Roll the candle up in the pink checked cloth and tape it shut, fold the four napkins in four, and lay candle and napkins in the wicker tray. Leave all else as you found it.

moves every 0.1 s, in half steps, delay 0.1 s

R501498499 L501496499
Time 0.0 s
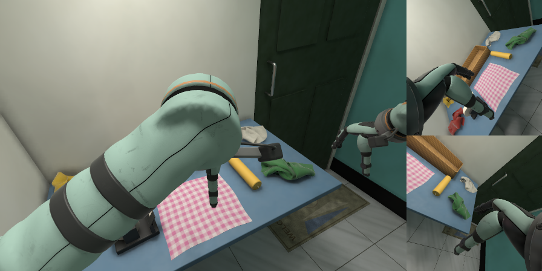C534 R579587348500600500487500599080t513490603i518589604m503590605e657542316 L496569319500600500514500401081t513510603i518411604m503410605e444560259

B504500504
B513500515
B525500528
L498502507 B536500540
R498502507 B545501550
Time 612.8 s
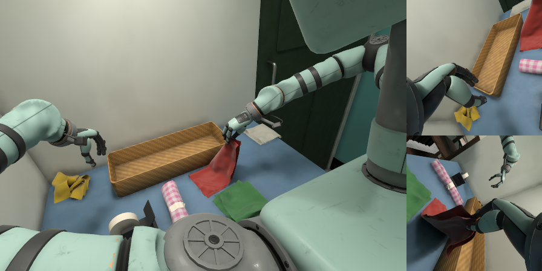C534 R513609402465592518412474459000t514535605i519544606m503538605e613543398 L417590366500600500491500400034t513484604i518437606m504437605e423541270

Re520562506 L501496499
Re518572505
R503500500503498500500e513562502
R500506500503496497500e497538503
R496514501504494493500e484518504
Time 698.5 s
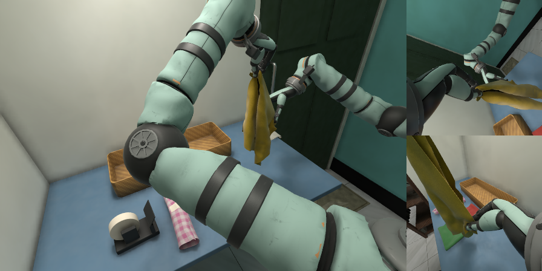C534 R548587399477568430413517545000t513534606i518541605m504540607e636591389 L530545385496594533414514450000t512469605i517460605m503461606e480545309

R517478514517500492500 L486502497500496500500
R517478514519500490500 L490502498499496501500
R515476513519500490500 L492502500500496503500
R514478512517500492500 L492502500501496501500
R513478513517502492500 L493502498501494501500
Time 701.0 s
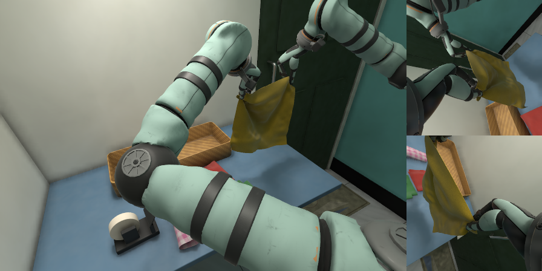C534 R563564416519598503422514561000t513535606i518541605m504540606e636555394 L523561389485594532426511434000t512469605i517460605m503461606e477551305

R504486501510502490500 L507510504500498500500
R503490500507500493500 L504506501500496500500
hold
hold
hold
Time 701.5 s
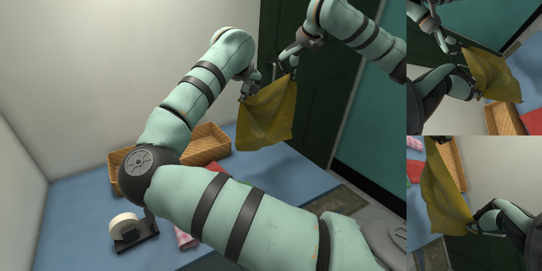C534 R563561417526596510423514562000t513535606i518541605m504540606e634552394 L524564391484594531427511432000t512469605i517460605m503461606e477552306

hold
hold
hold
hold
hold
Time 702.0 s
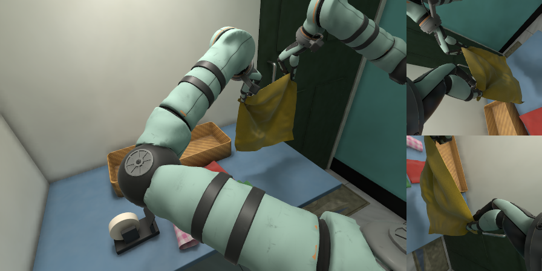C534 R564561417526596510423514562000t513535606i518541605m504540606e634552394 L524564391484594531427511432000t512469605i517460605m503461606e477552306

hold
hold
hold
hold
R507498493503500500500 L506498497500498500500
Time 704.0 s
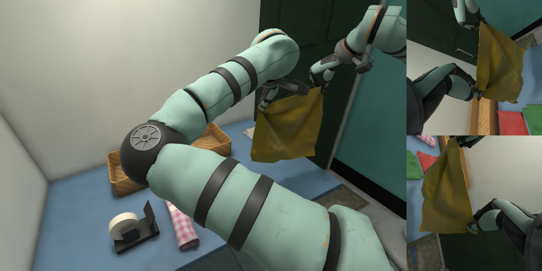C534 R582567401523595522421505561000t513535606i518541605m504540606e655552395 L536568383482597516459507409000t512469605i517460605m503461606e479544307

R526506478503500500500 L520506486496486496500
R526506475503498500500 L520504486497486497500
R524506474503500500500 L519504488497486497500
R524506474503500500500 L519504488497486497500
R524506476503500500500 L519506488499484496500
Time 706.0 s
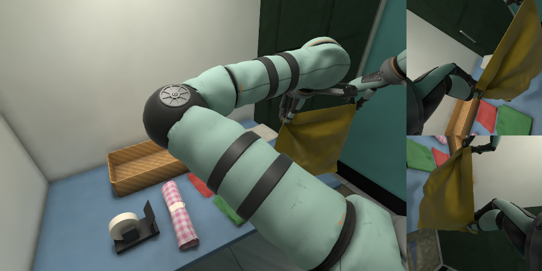C534 R599574385522593530420500560000t513535606i518541605m504540606e672550391 L549574375486599504494503400000t513469605i517459605m503461606e488535315

hold
hold
hold
hold
hold
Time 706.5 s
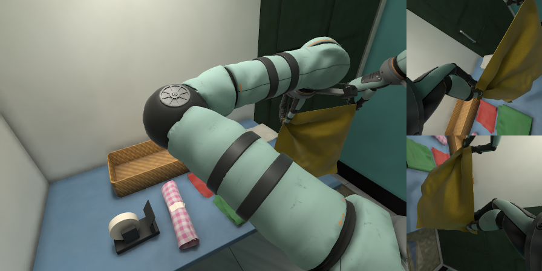C534 R599574385522593530420500560000t513535606i518541605m504540606e671550391 L549574375486599504494503400000t513469605i517459605m503461606e488535315

hold
hold
hold
hold
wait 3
R501500499 L501504499
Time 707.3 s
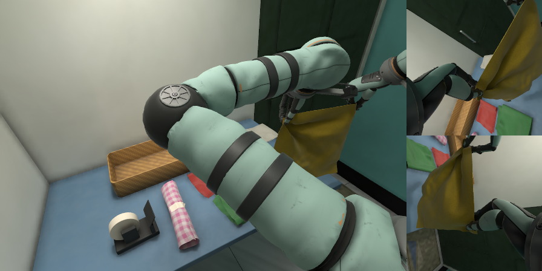C534 R599574385522593530420500560000t513535606i518541605m504540606e671550391 L549574375486599504494503400000t513469605i517459605m503461606e488535315

R501506499 L503510497
R504510499 L504516499
R504514499 L506520500
R504516499 L506524500
R506516500 L504524501
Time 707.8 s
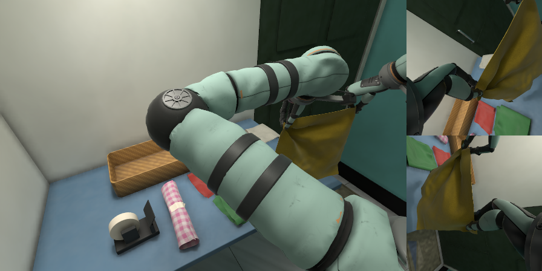C534 R599577385522593530420500560000t513535606i518541605m504540606e672552391 L550579376486599504494503400000t513469605i517459605m503461606e488537316

R506516500 L504522501
R506516500 L504522501
R503514503 L503520506
R500516508 L501518510499500499500
R498516516499500499500 L498518516497500500500
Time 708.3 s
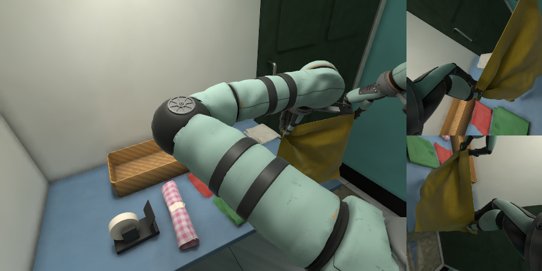C534 R601583387522593530420500560000t513535606i518541605m504540606e674556391 L551586377486599504494503400000t513469605i517459605m503461606e488541319

R497514520 L497516520496500501500
R495510521500500497500e497532503 L495512521
R495508521500500497500 L495508521497500500500
R495504521499500499500 L495506521497500500500
R497502523499500499500 L497504523497500500500
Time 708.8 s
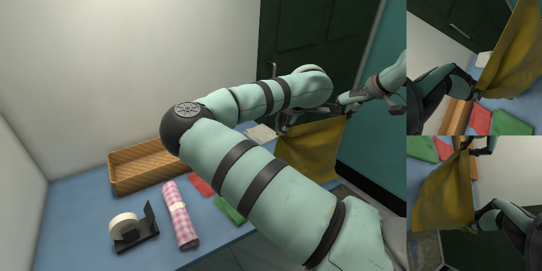C534 R600587393524593528420503560000t513535606i518541605m504540606e675564391 L550590384486599500494499400000t513468605i517459605m503461606e490545322

R498502524500500497500 L498502524
R497502525500500497500 L497502525500500500500
R494502525499500499500 L495502527497500500500
R495502524499500499500 L495502524
R497502523e492524500 L495502524
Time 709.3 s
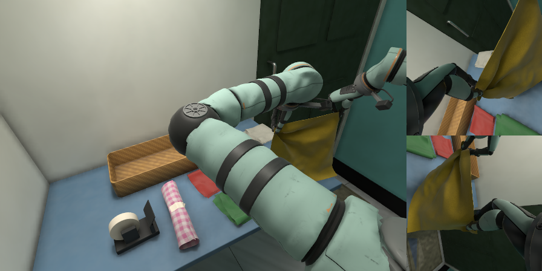C534 R598588400526593526420506560000t513535606i518541605m504540606e674567391 L549592391486599497495496400000t513468605i517459605m503461606e493547325

R497504523501500499500 L497504523499500501500
R495504524500500497500 L497504523497500500500
R495502524 L495502524
R497504523500502500500 L495504524499500501500
R497504523499502499500 L495504524499500501500
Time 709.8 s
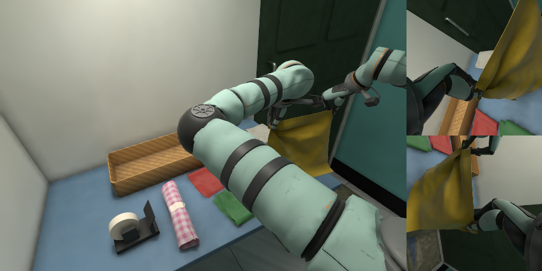C534 R597590408528593526421507560000t513535606i518541605m504540606e673572391 L548593399486599495494494400000t512468605i517459605m503461606e495549328

R497504523 L498504524
R497504523 L497504523499500499500
R497504523501502499500 L497504523497500500500
R497506523 L494504523
R497506523 L495506521499500501500
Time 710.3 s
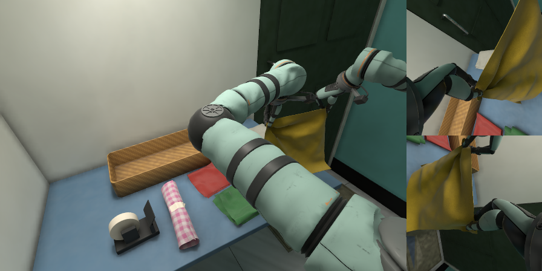C534 R597592415530592524422509562000t513535606i518541605m504540606e671575391 L547595406486599492494491401000t512468605i517459605m503461606e500552332

R495506521499500499500e486522500 L495508521
R495508521499502499500 L497510523499500499500
R495510521 L497510523499500499500
R497508520 L497510520499500501500
R497508517 L497508517499500501500
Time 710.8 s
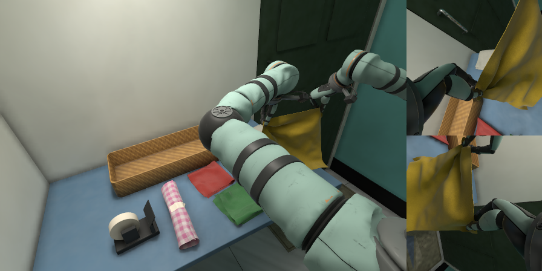C534 R595595422531592523422510562000t513535606i518541605m504540606e669579391 L546599413486598489495489401000t512468605i517459605m503461606e504555335

R497506514501502499500 L498506513
R497502508 L497502508
R497500503500500500500 L497500503
L499498499
hold
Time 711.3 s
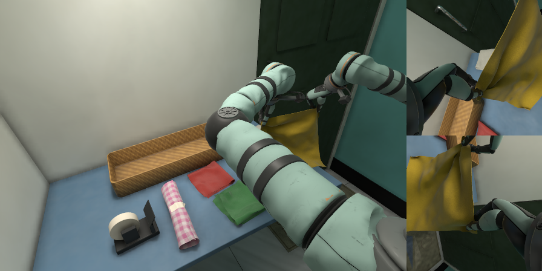C534 R595597426531592523423511563000t513535606i518541605m504540606e667581391 L545601416486598489495488401000t512468605i517459605m503461606e507556337

hold
hold
R500496497
R499496496 L499496496
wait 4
R497494497 L494496497
R492492497 L490494496
R487490496 L487492496
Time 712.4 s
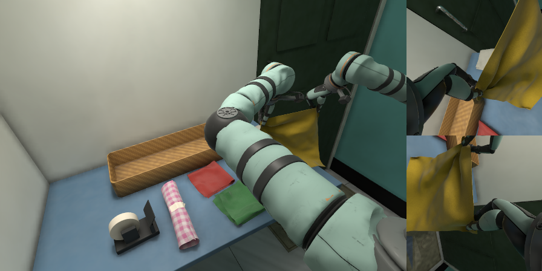C534 R594597425531592523423510563000t513535606i518541605m504540606e667580391 L545600416486598489495488401000t512468605i517459605m503461606e507556337

R485490496 L485490496
R483492497 L482492495
R483494497 L482494495
R482494495 L485496496
R482496495 L485498496
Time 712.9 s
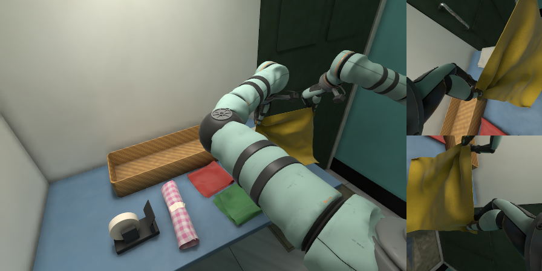C534 R590596425531592523423511563000t513535606i518541605m504540606e663579392 L540599416486598489494488401000t512468605i517459605m503461606e504556335

R485500496 L483500497
R486502497 L485502496
R489502497 L487502496
R493502496 L492502497
R496500496
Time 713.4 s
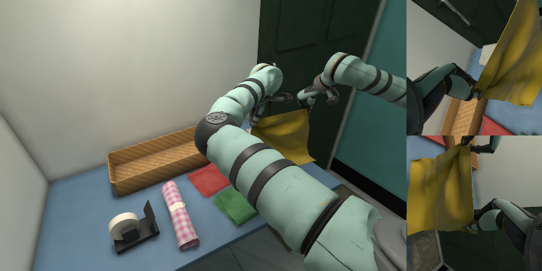C534 R586597425531592523423511563000t513535606i518541605m504540606e659580393 L536600415486598489495488401000t512468605i517459605m503461606e502557334

hold
hold
R501498501 L500500500
R501502507 L500502503500498500500
R501504513 L501504507
R501506518 L503506511500498500500
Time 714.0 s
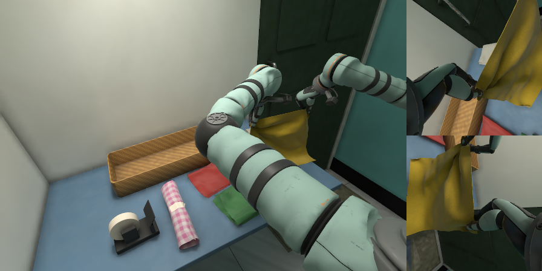C534 R586598426531592523423511563000t513535606i518541605m504540606e659580393 L536601416486598489495488401000t512468605i517459605m503461606e502557334

R503510520501500501500 L501510513
R504512518 L503512511503498500500
R504510518503500500500 L501510510
R501510518503500500500 L501512510503498500500
R501512516501500501500 L503514509
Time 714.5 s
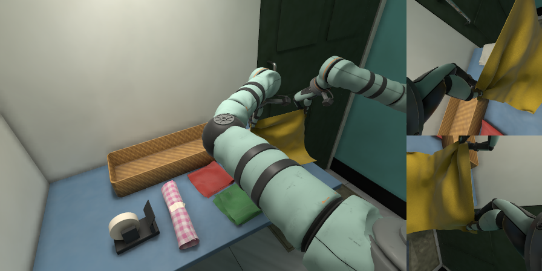C534 R586601432531592523423510563000t513535606i518541605m504540606e659583392 L537605420486598489497488401000t512468605i517459605m503461606e506560336

R503514517501500501500 L501514507503498500500
R503514517 L503514509
R503514514501500501500 L503514509503498500500
R503516514503500503500 L501516507
R503518514503500503500 L501516507503498500500
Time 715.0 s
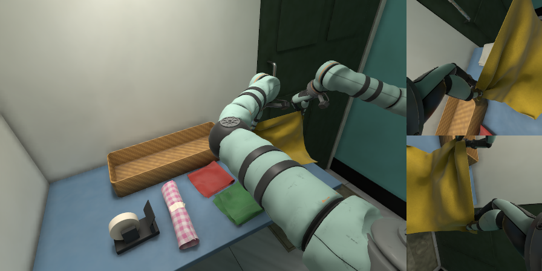C534 R587606437530592524423509563000t513535606i518541605m504540606e659586391 L537610424486599491499490400000t512468605i517459605m503461606e509563338

R503518511503500503500 L501518504
R503518509503500503500 L500518503506498500500
R503520509504500504500 L501520501508498500500
R501520507507500507500 L500520500510498502500
R503520503510500510500 L499518496511498500500
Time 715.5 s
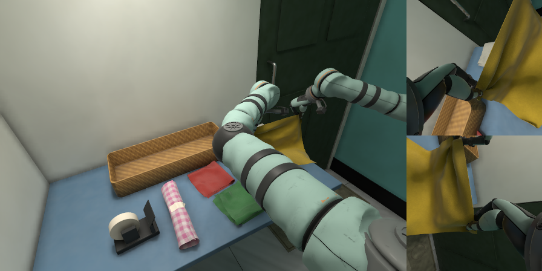C534 R587612441527593526423505563000t513535606i518541605m504540606e660589390 L538616426486599494500494400000t513468605i517459605m503461606e510566338

R504518496510500510500 L500516492514498500500
R506514486510502510500 L502512484517498500500
R507510476510502513500 L505508476516500499500
R508508470510502513500 L503506472514500500500
R508510470510502510500 L505508470514500500500
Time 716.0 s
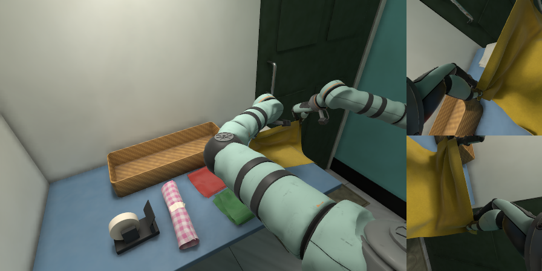C534 R588618440517592534423491564000t513535606i518541605m504539606e666596386 L539620424486599507502508400000t513468605i517459605m503461606e504570335

R508512473508500509500 L505508473513500499500
R506512475507500507500 L505510476510500499500
R506512475504500507500 L503512477508500500500e487510490
R506512475504500507500 L502512479508500500500
R506512477506500506500 L503510480507500502500
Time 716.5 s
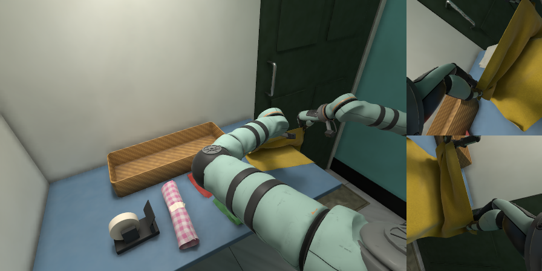C534 R590622433510591541425480563000t513535606i518541605m504539606e673602381 L540624418486597518502519402000t513468605i517458605m503461606e498574330

R506512477506500506500 L503510480506498500500
R506514477506500506500 L502512479507498499500
R506514477506500506500 L503512480508500500500
R505514479504500504500 L503512480507500502500
R505514479506500506500 L503512480508498500500
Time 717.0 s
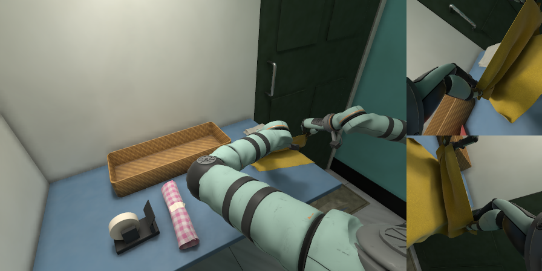C534 R591626427505589545427472562000t513535606i518541605m504539606e678607376 L541627413485596525503526403000t513468605i517458605m503461606e496579327

R505516479506500506500 L503514480507498499500
R506516480506500506500 L505514482506500500500
R506518480506500506500 L503516483507500502500
R506518480504502507500 L503514483508498500500
R505516482504502507500 L503514483507498499500
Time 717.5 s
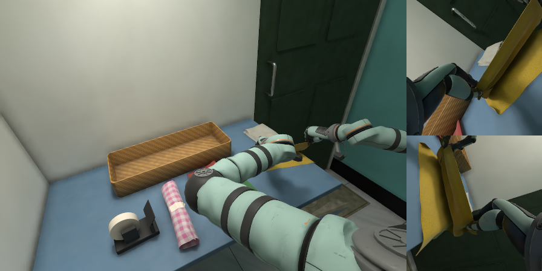C534 R593631422500587550428465561000t513535606i518541605m504539606e681612370 L542632409485594532504532405000t513468605i517458605m503461606e494585324

R503516483506500506500 L504514485506500500500
R503512486506500503500 L502512487504500501500
R502508490503502503500 L502508490503500500500
R501502496 L500502494e500498500
hold
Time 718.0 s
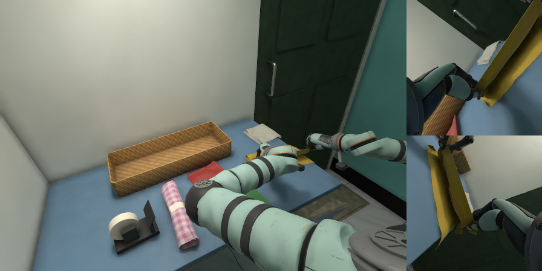C534 R593636419496585553431460560000t513535606i518541605m504539606e683616365 L543636406484592536504537407000t513468605i517458605m503461606e494590321

hold
R500498497
R500496497
R501492501 L501492501
R503486506497498497500 L501488507497500500500
R504482507496498496500 L503486511494500500500
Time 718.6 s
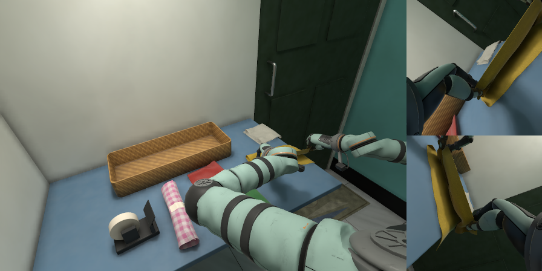C534 R593635419496585553431460560000t513535606i518541605m504539606e683616365 L543636406484592536504537407000t513468605i517458605m503461606e494589322

R504478510496500496500 L503482514494500500500
R504476513496498493500 L503480517494500500500
R503476514496498493500 L501480518494500500500
R501476516494500494500 L503480520494502500500
R501476516494500494500 L503482520492502500500
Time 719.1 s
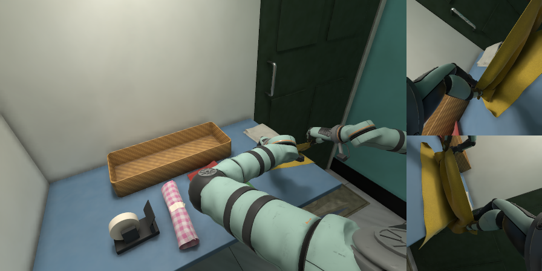C534 R594631422500587549428466561000t513535606i518541605m504539606e683611370 L544632410485594531504532405000t513468605i517458605m503461606e496584326

R503476514494498494500 L500482520492502500500
R503476514494498494500 L500482520493500498500
R500478514496500493500 L500482520493500498500
R498480516494500491500 L498484521492502500500
R497478514493500493500 L495484521492502500500e518474519
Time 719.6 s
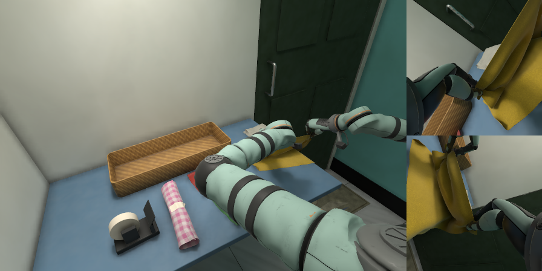C534 R595625427506589544426474562000t513535606i518541605m504539606e681605375 L544628417485596523504524403000t513468605i517458605m503461606e500579330

R498478516494500494500 L495484521492502500500
R497478517496500493500 L498484521492502500500
R497480517496500493500 L497486523492500500500
R496480515494500494500 L494488523489500500500
R496482515494500494500 L494488523489502500500
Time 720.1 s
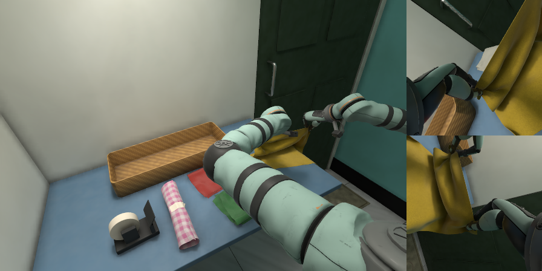C534 R594621432512591539425482563000t513535606i518541605m504539606e676600380 L544625423486598515502515401000t513468605i517458605m503461606e505574335

R497486514496500493500 L495490524492500500500
R497490514494500491500 L495494524492500500500
R496490515493500493500 L497498523489500500500
R497492514494498494500 L497498523489500500500
R498492513494498494500 L497500523490500501500
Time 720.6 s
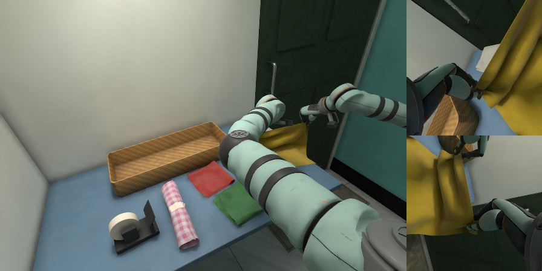C534 R594618437518592534424491564000t513535606i518541605m504539606e672596384 L543624431486599504502504400000t513467605i517458605m503461606e514571340

R498492513494498494500 L497502520490500501500
R498494510497498494500 L496500515492500500500
R498496507499498496500 L497500508494500500500
R499496501
hold
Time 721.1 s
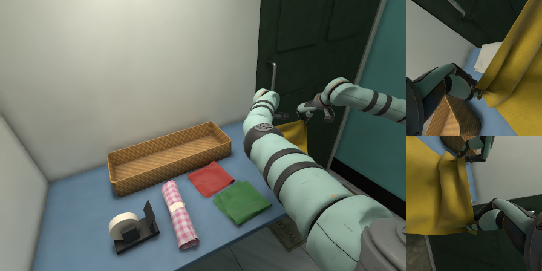C534 R593617441522593530422498563000t513535606i518541605m504539606e668593386 L542625436487599494501494400000t513467604i517458605m503461606e528571344

L496496496
hold
hold
hold
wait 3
R504498493501502501500 L502496490503500500500
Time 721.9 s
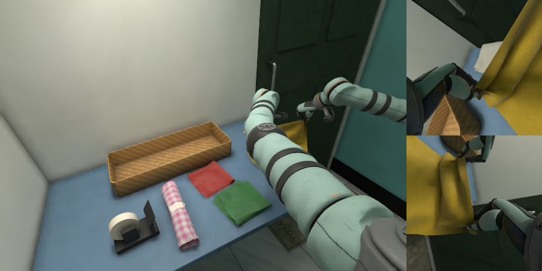C534 R593617441522593530422498563000t513535606i518541605m504539606e668593387 L542625437486599495502495400000t513467604i517458605m503461606e529571344

R507498487504502504500 L506496486508500500500
R510500482507502507500 L507496482514502500500
R512502478508504509500 L510496476516502499500
R512504475508504509500 L512498475516502499500e458498488
R512506475507502510500 L509500475514502500500
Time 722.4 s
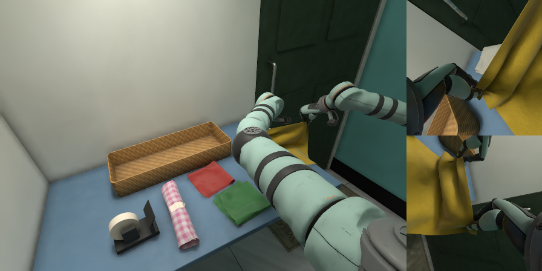C534 R595618438518592534424491565000t513535606i518541605m504539606e673596384 L544625434486599504501504400000t513467604i518458605m503461606e519572341

R512508475506502509500 L507500476513502499500
R508508473507502507500 L505500476511500497500
R505510473507502507500 L502506476510500499500
R502510473507500507500 L500508477508500500500
R499510473506500506500 L499510476508500500500
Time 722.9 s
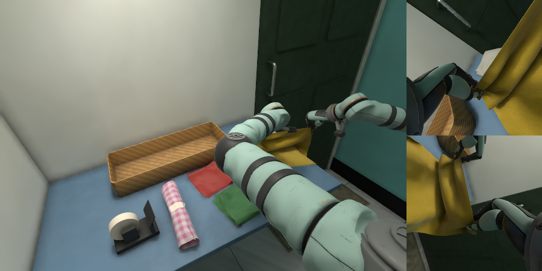C534 R597621431511591540427481565000t513535606i518541605m504539606e679601379 L546626429486598516500516401000t513468605i517458605m503461606e510573338

R499512473506500506500 L499512476508500500500
R500514475506500506500 L498512477508500500500
R500514475506502506500 L498512477507500499500
R500514475506502506500 L499512479507500499500
R502514476506500506500 L499512479508500500500
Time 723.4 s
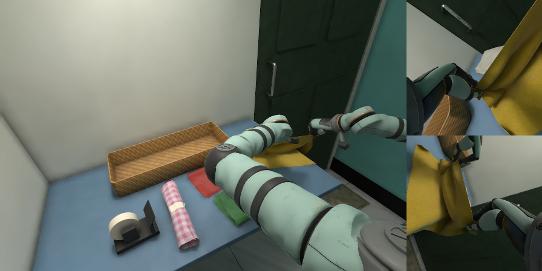C534 R597626425506589545429473564000t513535606i518541605m504539606e682607374 L546630423486596524500524403000t513468605i517458605m503461606e505577334

R503516477507500507500 L499510479508500500500
R502516479507502507500 L500510480508500500500
R502516479506502506500 L500512480508500500500
R505518479506502506500 L499512479508500500500e492514489
R503520480506502506500 L500514480508500500500
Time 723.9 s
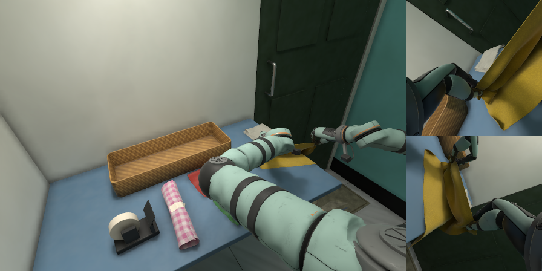C534 R598631419501587549431465564000t513535606i518541605m504539606e685612367 L546634419486594531500532405000t513468605i517458605m503461606e501582330

R500518480506500506500 L502514482507500499500
R502518482506500506500 L499514482507502499500
R503520483504500504500 L499514484508502500500
R503520483504500504500e507508485 L500516483506500500500
R502518484504500504500 L500514486506500500500
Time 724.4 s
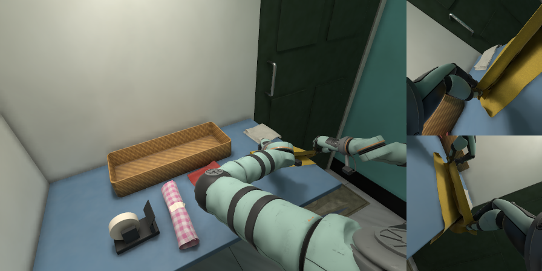C534 R598637414497584553434459562000t513535606i518541605m504539606e687617360 L546638414486591538500539408000t513468605i517458605m503461606e499588326

R502514487504500504500 L500512489506500500500
R500510492 L500508492
R500504494
hold
L499498499
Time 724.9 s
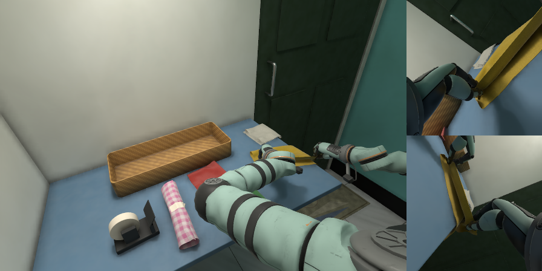C534 R598641412495583556435455561000t513535606i518541605m504539606e688619357 L546641412486590541500542409000t513468605i518458605m503462606e499591324

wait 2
L500498497
L500502497
L499504499
L499506499
L497506497
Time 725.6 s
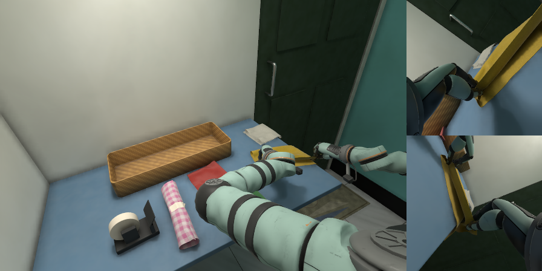C534 R598641412495583556435455561000t513535606i518541605m504539606e688619357 L546642412486590541500542409000t513468605i518458605m503462606e499592324

L497506497
L499506499
R500498500
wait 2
R499496499 L496504496500498500500
R496496499 L494504494
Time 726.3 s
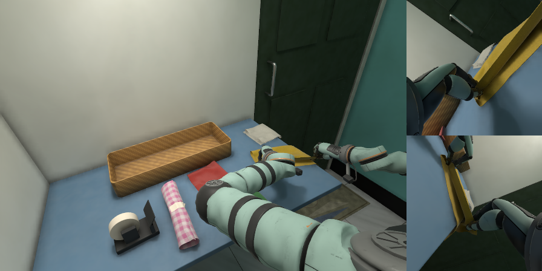C534 R598641412495583556435455561000t513535606i518541605m504539606e688619357 L546643412486590542500542409000t513467604i518457606m503461606e499592324

R493498496 L493504490500498500500
R492498494 L489504486500496500500
R490496496 L488504484500496500500
R489496494 L488504484500496500500e492500494
R489496494 L488504484500496500500
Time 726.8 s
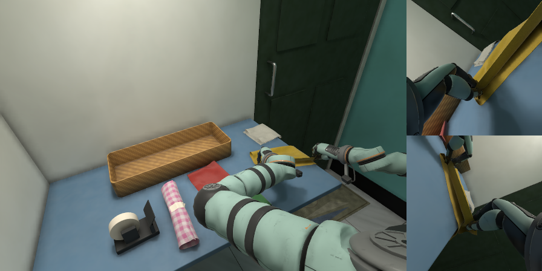C534 R596641411495583556435455561000t513535606i518541605m504539606e686620357 L545643410485590542502542409000t513467604i518457606m503461606e497594322

R490496496 L488504484500496500500
R490496496 L488504484
R489496494 L489504486499496501500
R492496494 L492504489
R496498496 L493504490499498499500
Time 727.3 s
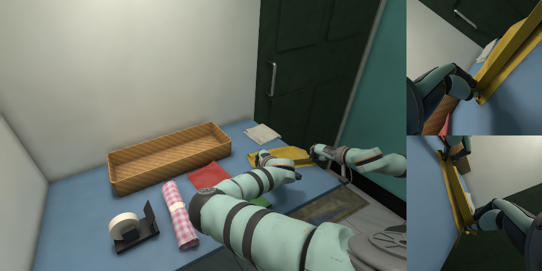C534 R594641410495583556435455561000t513535606i518541605m504539606e684622357 L542643406484590541505543410000t514467604i518457606m503461606e495594320

R497498497
hold
hold
hold
hold
R500498500
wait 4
Lt502479490i498516492m501507495
L499502496t500491496i500504497m500497498
